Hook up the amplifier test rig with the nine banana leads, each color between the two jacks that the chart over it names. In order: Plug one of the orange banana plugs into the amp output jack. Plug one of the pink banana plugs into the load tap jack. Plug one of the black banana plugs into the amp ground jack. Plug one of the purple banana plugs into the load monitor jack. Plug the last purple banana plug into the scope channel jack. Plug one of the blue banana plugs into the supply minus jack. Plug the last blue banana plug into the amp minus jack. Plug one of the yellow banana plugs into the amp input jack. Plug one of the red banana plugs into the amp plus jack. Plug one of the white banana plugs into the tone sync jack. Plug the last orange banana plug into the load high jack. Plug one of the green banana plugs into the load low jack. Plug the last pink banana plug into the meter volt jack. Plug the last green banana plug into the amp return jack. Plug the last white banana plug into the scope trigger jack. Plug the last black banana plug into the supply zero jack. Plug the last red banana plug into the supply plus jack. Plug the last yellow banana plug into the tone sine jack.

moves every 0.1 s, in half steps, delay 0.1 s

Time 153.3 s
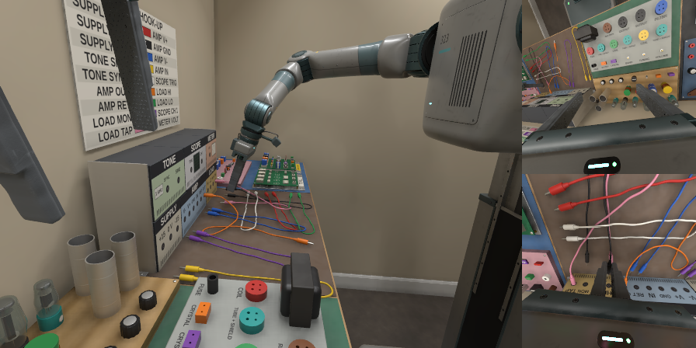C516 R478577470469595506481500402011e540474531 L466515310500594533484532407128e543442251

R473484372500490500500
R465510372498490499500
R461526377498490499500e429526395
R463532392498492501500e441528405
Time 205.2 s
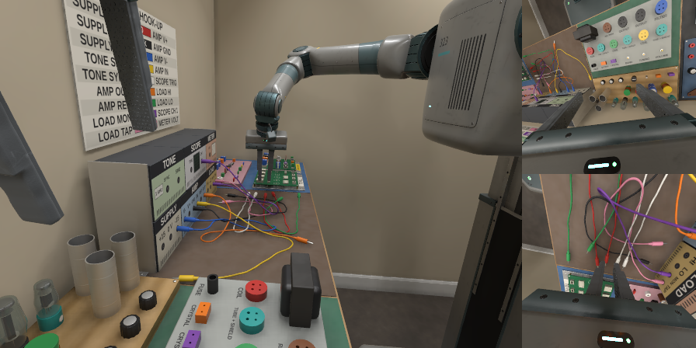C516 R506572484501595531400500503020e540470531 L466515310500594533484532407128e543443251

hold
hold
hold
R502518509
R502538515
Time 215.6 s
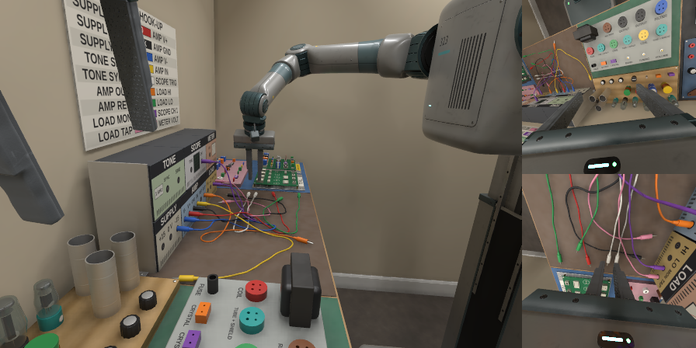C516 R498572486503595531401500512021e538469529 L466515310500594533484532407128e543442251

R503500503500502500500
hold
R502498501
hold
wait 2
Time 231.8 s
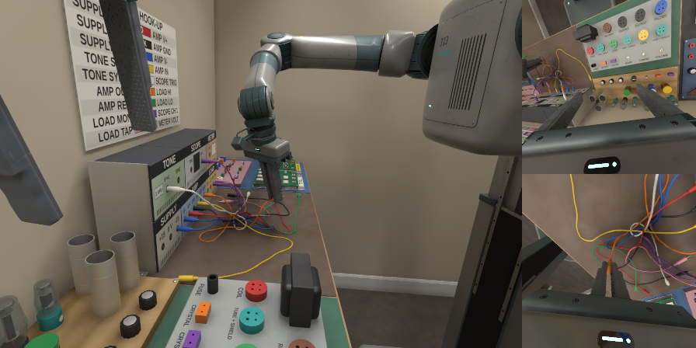C516 R512569431521595522429500570010e514466491 L466515310500594533484533407128e543442251

R456458548500414500500
R456458546500414500500
R456458546502414501500
R454458545502414501500e518458532
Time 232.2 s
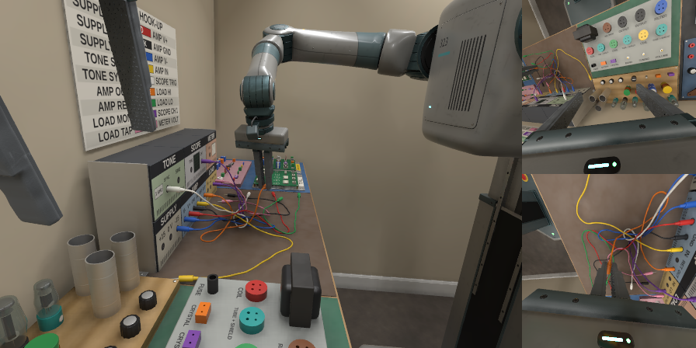C516 R504562438509595529404500529010e515460493 L465515310500594533484533407128e543443251

R455458544502414501500e520458533
R453458541500414500500e526458542
R455458542500414500500
R457460544500414500500
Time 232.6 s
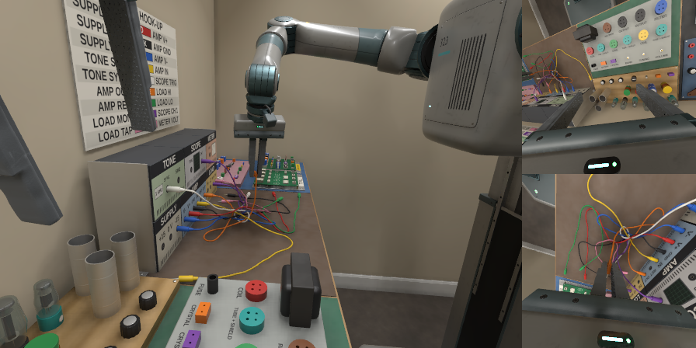C516 R497556445494595530402500481010e519453499 L466515310500594533484533407128e543442251

R458466548500414500500
R460474555502414501500
R460486562502414501500e556490584
R461502568499414502500e561502587
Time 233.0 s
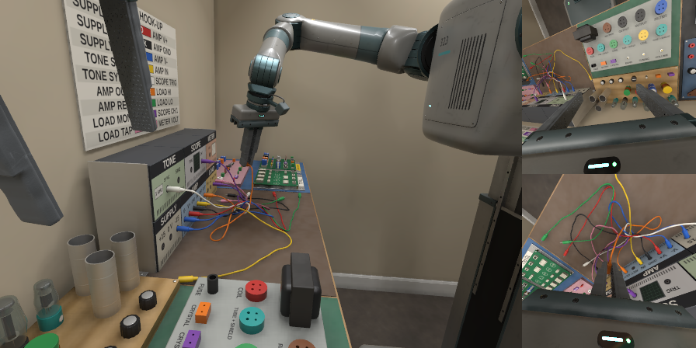C516 R490550452481595524422500438010e526449510 L466515310500594533484533407128e543442251

R456532571499420502500e555520579
R448560569499428502500e542544566
R449582557502444501500e525574551
R450588544502458501500e513586535
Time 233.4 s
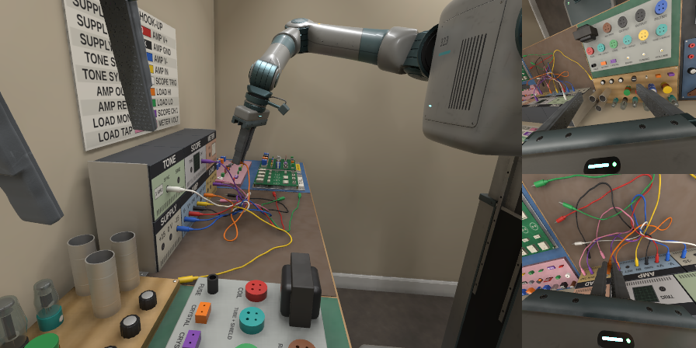C516 R482554463472595513457499410010e535451523 L466515310500594533484533407128e543442251

R456586531500468500500e505576520
R460580526499472502500e495560503
R463576521499474502500
R466570520501476502500
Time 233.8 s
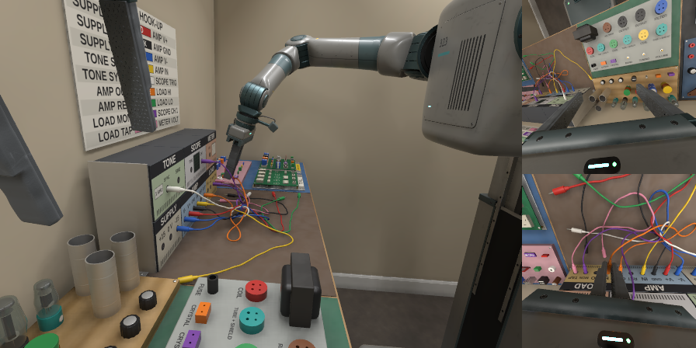C516 R475568469470595507478500402010e537463527 L465515310500594533484532407128e543443251

R473558515501482502500
R480542513499488502500
R488524507499492502500
hold
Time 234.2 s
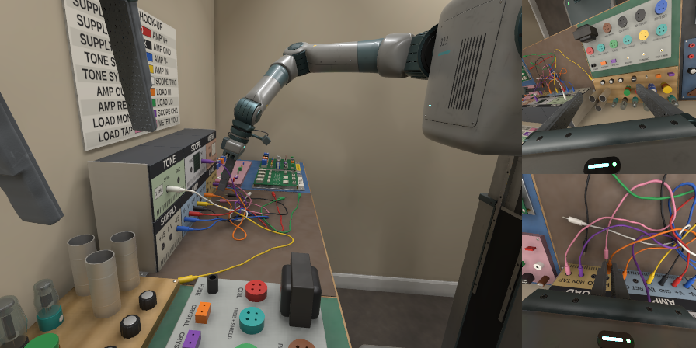C516 R469578472469595504489500401010e535469526 L466515310500594533484532407128e543442251

R499504502500498500500
hold
hold
hold
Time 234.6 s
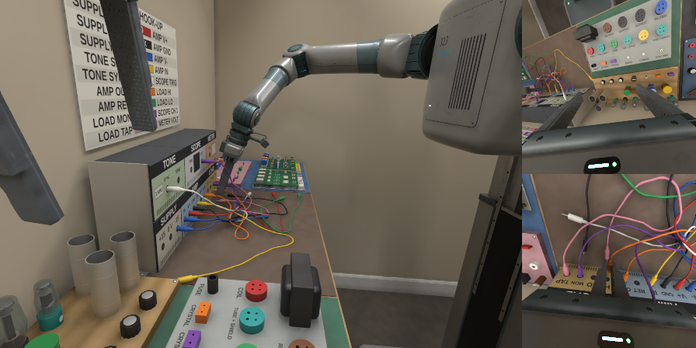C516 R469580473469595503491500400010e535470526 L466515310500594533484532407128e543442251

hold
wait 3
R500498500
hold
hold
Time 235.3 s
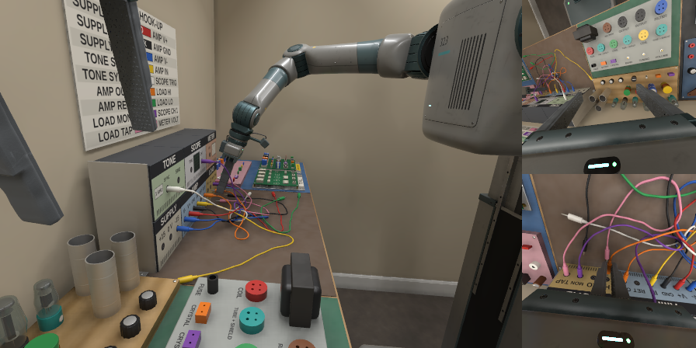C516 R469580473469595503491500400010e535470526 L466515310500594533484532407128e543442251

R502498501
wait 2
R502498501501500498500
R498498501
R491496502
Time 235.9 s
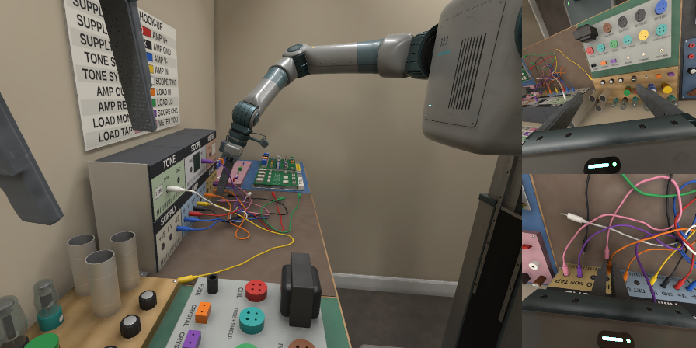C516 R468580473469595503491500400010e535470526 L466515310500594533484532407128e543442251

R485498502
R479498502
R474498503
R472498503
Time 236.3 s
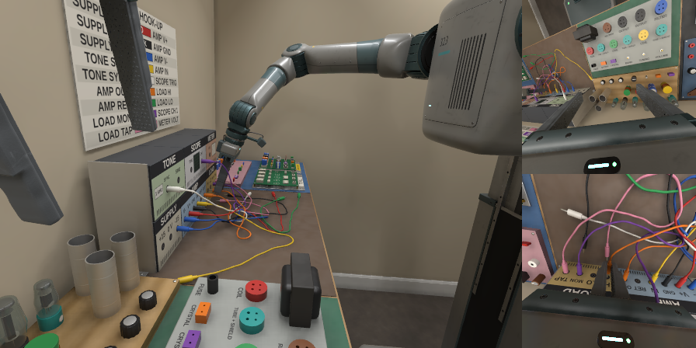C516 R466580473470595503491500400010e534470525 L466515310500594533484532407128e543442251

R470496504500498500500
R470496504
R470498504
R474498503
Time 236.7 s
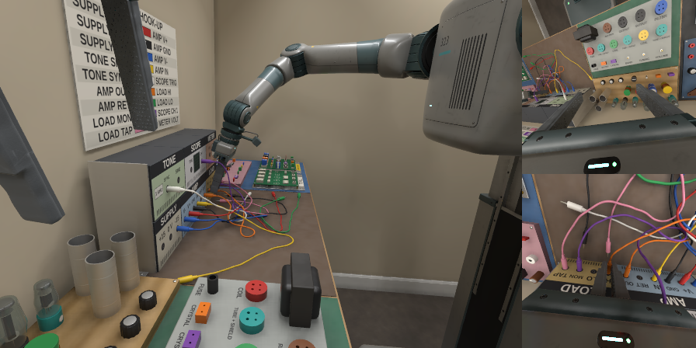C516 R463580473472596503491500400010e532470523 L466515310500594533484532407128e543442251

R479498502
R491498502
R502498501
R506498502
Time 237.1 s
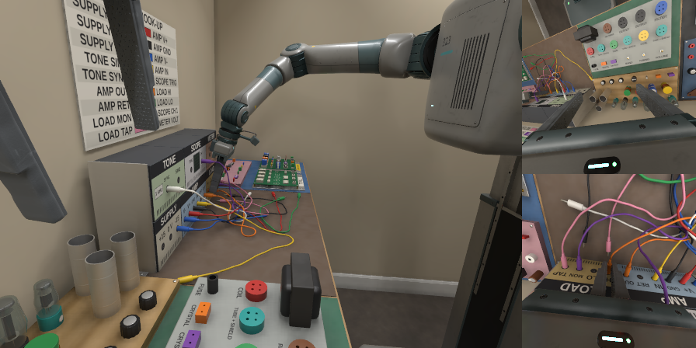C516 R462580473473596503491500400010e532470522 L466515310500594533484532407128e542442252

hold
hold
hold
hold
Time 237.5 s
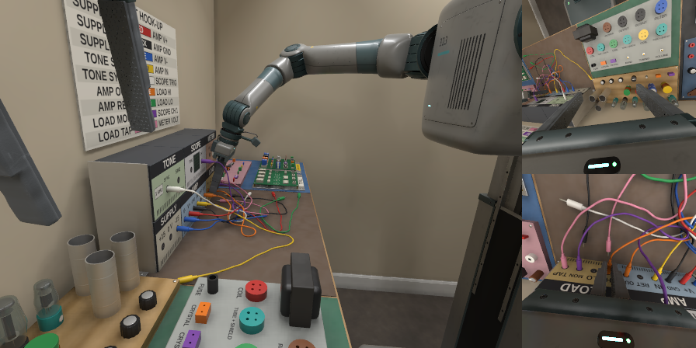C516 R462580473471596503491500400010e533470523 L465515310500594533484532407128e543442251

hold
R502496499499500502510
hold
hold
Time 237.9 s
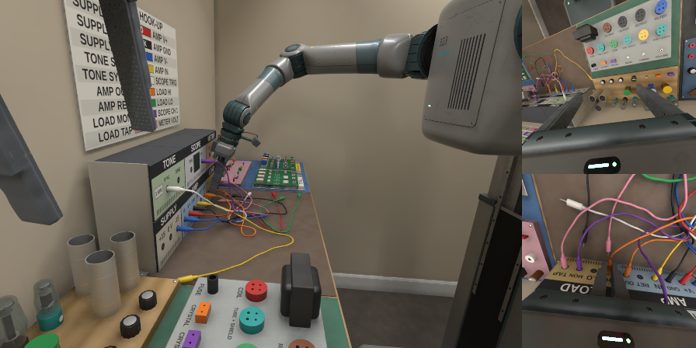C516 R462580473470596503491500400020e533470523 L465515310500594533484532407128e543442251

hold
R508488502
R516468502500502500500e503476503
R538454506500516500500
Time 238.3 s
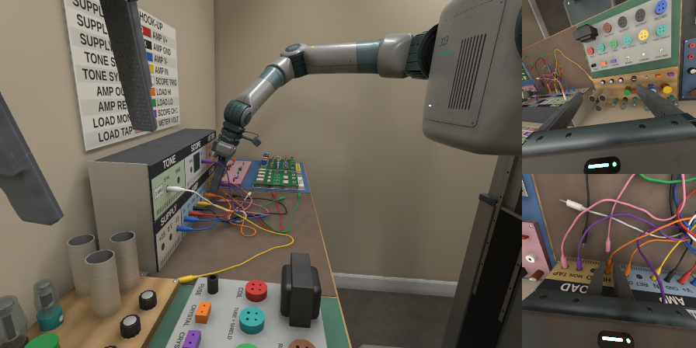C516 R463579473470595503491500400020e533470524 L466515310500594533484533407128e543442251

R571454513500536500500
R600468519498558499500
R619482527500572500500
R626494531500580500500
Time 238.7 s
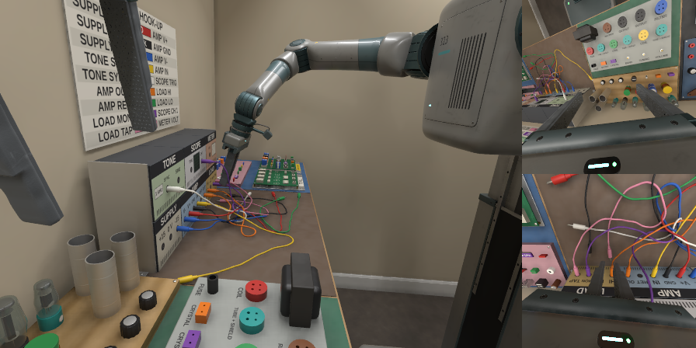C516 R474573475471595508471500404020e537465528 L466515310500594533484533407128e543442251

R632500532500584500500e523514523
R632502532500586500500
R634500533500586500500
R634500533500586500500
